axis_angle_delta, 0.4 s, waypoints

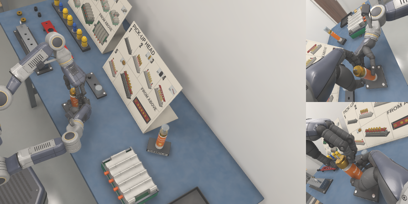R 479 -88 938, 6 95 -29, 100 -6 0, 28, tips 15 25 124, 21 68 125, 4 69 125, -13 68 122, -28 65 109. L 481 -85 998, 0 0 -100, -20 98 0, 43, tips 16 -17 124, 24 -75 125, 6 -76 125, -10 -42 59, -22 -41 53. Base. Camera 57 -897 2268, 44 38 -82, 78 -60 14

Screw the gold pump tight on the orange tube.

right position: 0.0 0.0 -0.1; rotation: 0.35 0.89 0.29 0.1; gripper: 1.4; thumb: 0.0 2.0 -0.6; index: 0.0 -1.1 -0.3; middle: 0.0 -0.6 -0.2; ring: 0.1 -0.2 -0.1; little: 0.0 0.0 0.0
left position: 0.0 0.0 0.0; rotation: 0.01 0.00 1.00 32.7; gripper: 4.3; thumb: -0.1 0.0 0.0; index: -0.1 0.0 0.0; middle: 0.0 0.0 0.0; ring: 0.0 0.1 0.6; little: 0.1 0.1 0.5
base: 0.0 0.0 0.0
